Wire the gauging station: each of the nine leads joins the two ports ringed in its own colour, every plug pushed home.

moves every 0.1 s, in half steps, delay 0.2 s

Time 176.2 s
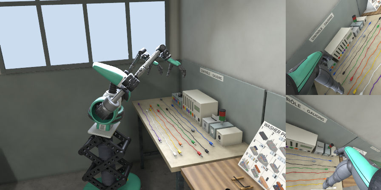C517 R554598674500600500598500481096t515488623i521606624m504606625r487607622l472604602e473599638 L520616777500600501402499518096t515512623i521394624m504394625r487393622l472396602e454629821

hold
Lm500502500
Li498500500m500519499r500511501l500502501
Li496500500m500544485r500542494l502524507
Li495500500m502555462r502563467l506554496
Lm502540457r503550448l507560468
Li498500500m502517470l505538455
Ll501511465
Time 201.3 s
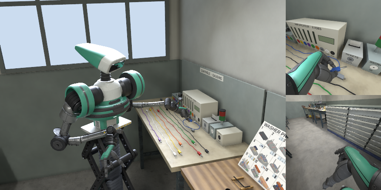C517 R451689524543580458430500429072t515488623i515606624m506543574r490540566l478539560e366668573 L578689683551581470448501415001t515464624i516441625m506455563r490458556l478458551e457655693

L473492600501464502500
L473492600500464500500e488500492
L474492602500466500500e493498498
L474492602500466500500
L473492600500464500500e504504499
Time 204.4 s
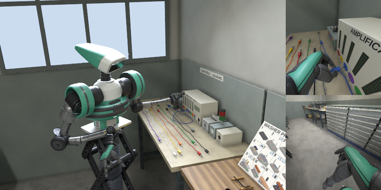C517 R451689524543580458430500429072t515488623i515606624m506543574r490540566l478539560e366668573 L579698755556582515524501403001t515464624i516441625m506455563r490458556l478458551e478659693

L506498500
L510498502
L514498501
L514500501
Lt504477490r500499500
L511498501
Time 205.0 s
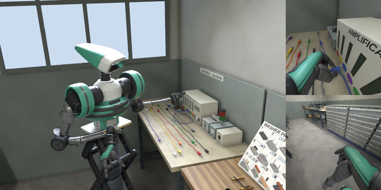C517 R451689524543580458430500429072t515488623i515606624m506543574r490540566l478539560e366668573 L580698755555582515524501403001t514463624i516441625m506455563r490458556l478458551e480659693

L508500501
hold
Lt505474488i505527487
L506500498499496498500t507461477i509539476
L510500496496492498500t508458474i510542472
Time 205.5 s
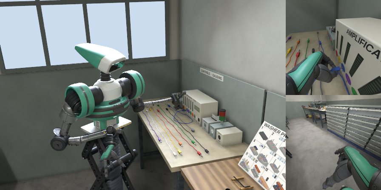C517 R451689524543580458430500429072t515488623i515606624m506543574r490540566l478539560e366668573 L581698755556582515524501403000t515463624i516441625m506455563r490457556l478458551e480659693

L517500496492490497500t508457474
L521498497490488498500i510543471
L520500499493490498500t508460475
Lt509462476i511547469
L514500501499500498500t509464478
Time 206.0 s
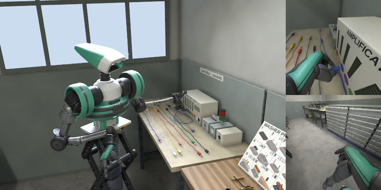C517 R451689524543580458430500429072t515488623i515606624m506543574r490540566l478539560e366668573 L582698755555582515533495406000t514458622i515436625m506455563r490457556l478458551e485659692

hold
hold
L517502501497498497500
L520504501495494497500
L520504501
